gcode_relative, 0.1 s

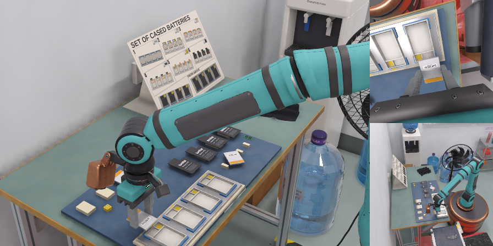R 584 257 68, 0 1 -100, 2 100 1, 45. Camera 34 904 863, 47 -71 -53, -84 -55 0

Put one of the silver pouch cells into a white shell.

G91 G1 X-17.5 Y-2.0 Z-0.9 A0.0 B0.0 C0.0 S41.5
